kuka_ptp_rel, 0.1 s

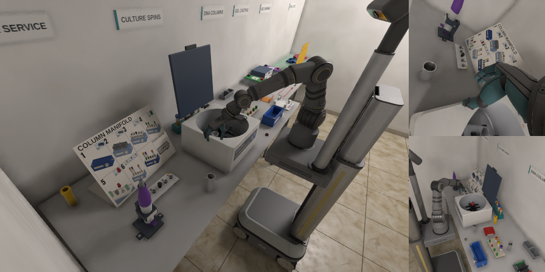R joints -73 17 -26 104 12 24 -5, 376 380 969, -1 0 -100, 70 71 -1, 50, tips 12 8 105, 18 70 106, 3 70 106. Torso joints 517. Base. Camera 23 1004 1517, 44 -67 -60, -81 -58 5

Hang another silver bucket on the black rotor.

PTP_REL {A1 -5.03, A2 3.71, A3 -3.23, A4 -3.06, A5 -1.37, A6 1.70, A7 7.22}
GRIP(50.6)
